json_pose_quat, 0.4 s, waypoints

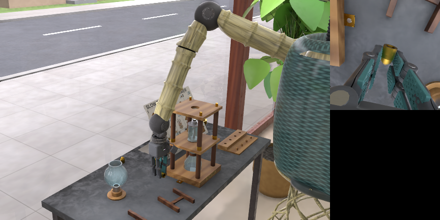R 649 103 77, 0 0 -100, 19 98 0, 20. Base. Camera -118 1305 919, 49 -79 -36, -85 -53 1
{"arm": {"position": [0.649, 0.103, 0.077], "rotation": [0.001, 0.098, 0.995, -0.002], "gripper": 0.020}, "base": [0.000, 0.000, 0.000]}

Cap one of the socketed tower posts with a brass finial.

{"arm": {"position": [0.648, 0.103, 0.215], "rotation": [-0.001, 0.098, 0.995, -0.003], "gripper": 0.000}}
